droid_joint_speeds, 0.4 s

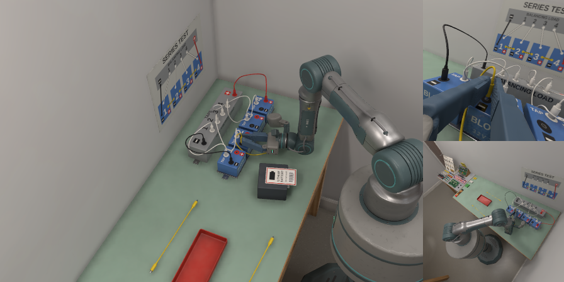R joints 31 80 101 125 90 -1, 636 -126 91, 91 41 0, 41 -91 0, 7. Torso joints 312. Camera -12 893 1447, 41 -52 -75, -83 -56 -7

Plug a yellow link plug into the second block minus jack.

[0.01, 0.02, -0.02, -0.01, 0.00, 0.00, 0.94, 0.000]
